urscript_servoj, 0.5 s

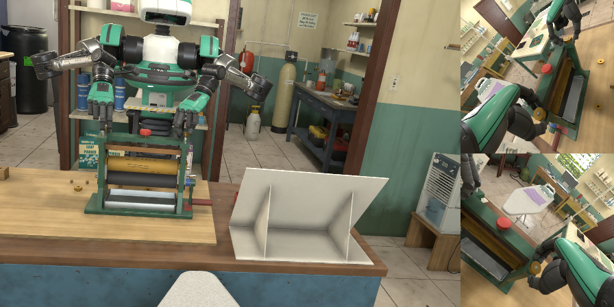R joints 69 43 -65 102 50 -77 46, 545 -128 277, 1 0 -100, 99 14 1, 33, tips 15 23 124, 24 72 125, 6 71 125, -10 40 65, -22 39 58. L joints 68 44 -61 95 71 -68 6, 543 122 278, 0 1 -100, -77 64 1, 32, tips 15 -23 124, 24 -70 125, 6 -70 125, -10 -41 64, -22 -39 58. Torso joints 428. Base. Camera 1789 88 630, -94 14 -31, 11 99 12
servoj([1.2073, 0.7527, -1.1270, 1.7841, 0.8786, -1.3431, 0.8064]) # right
rq_move(167) # right
set_thumb([0.015, 0.023, 0.124]) # right
set_index([0.024, 0.072, 0.125]) # right
set_middle([0.006, 0.071, 0.125]) # right
set_ring([-0.010, 0.040, 0.065]) # right
set_little([-0.022, 0.039, 0.058]) # right
servoj([1.1840, 0.7656, -1.0565, 1.6609, 1.2408, -1.1880, 0.0964]) # left
rq_move(171) # left
set_thumb([0.015, -0.023, 0.124]) # left
set_index([0.024, -0.070, 0.125]) # left
set_middle([0.006, -0.070, 0.125]) # left
set_ring([-0.010, -0.041, 0.064]) # left
set_little([-0.022, -0.039, 0.058]) # left
set_torso([0.428])
set_base([0.000, 0.000, 0.0000])

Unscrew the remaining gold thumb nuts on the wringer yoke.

servoj([1.2643, 0.5003, -1.1860, 1.6407, 0.6285, -1.8638, 1.5550]) # right
rq_move(192) # right
set_thumb([0.015, 0.029, 0.124]) # right
set_index([0.024, 0.067, 0.125]) # right
set_middle([0.006, 0.067, 0.125]) # right
set_ring([-0.010, 0.041, 0.066]) # right
set_little([-0.021, 0.039, 0.060]) # right
servoj([1.2582, 0.5880, -1.0285, 1.2268, 1.7252, -1.4366, -0.9726]) # left
rq_move(213) # left
set_thumb([0.016, -0.036, 0.122]) # left
set_index([0.023, -0.063, 0.125]) # left
set_middle([0.006, -0.063, 0.124]) # left
set_little([-0.021, -0.039, 0.058]) # left
